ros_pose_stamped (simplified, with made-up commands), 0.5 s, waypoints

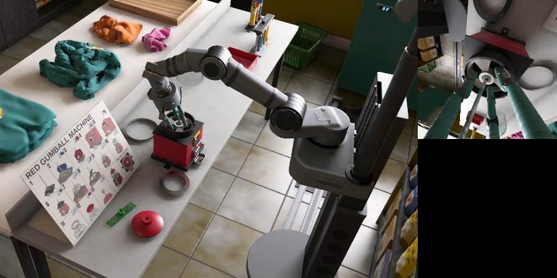R 614 -53 175, -22 -28 -93, 60 72 -36, 50. Base. Camera 240 1260 1362, 13 -72 -68, -96 -25 8
pose: {position: {x: 0.6138, y: -0.0530, z: 0.1755}, orientation: {x: -0.332, y: -0.926, z: 0.172, w: 0.056}}
gripper: {position: 0.0504}
base: {forward: 0.0000, left: 0.0000, turn_left: 0.000}

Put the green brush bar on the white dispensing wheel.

pose: {position: {x: 0.6328, y: -0.0185, z: 0.2441}, orientation: {x: -0.285, y: -0.944, z: 0.161, w: 0.051}}
gripper: {position: 0.0384}
base: {forward: 0.0000, left: -0.0001, turn_left: 0.000}
